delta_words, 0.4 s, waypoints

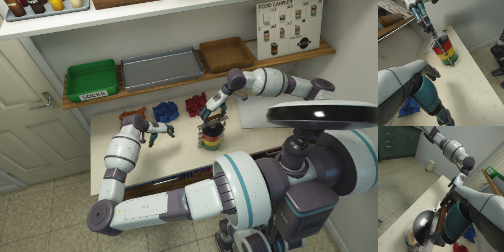R 117 964 744, 2 100 0, -93 1 -36, 81, tips 21 8 153, 30 114 154, 5 104 154. L -187 1085 677, -1 100 0, -86 -1 -50, 119, tips 21 14 152, 30 -130 154, 6 -130 154. Base. Camera 2036, -2 81 58, 100 2 0

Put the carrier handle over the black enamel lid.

R down 9 close 15t502519499i499482500m501499500 L right 0i500500500m500500500
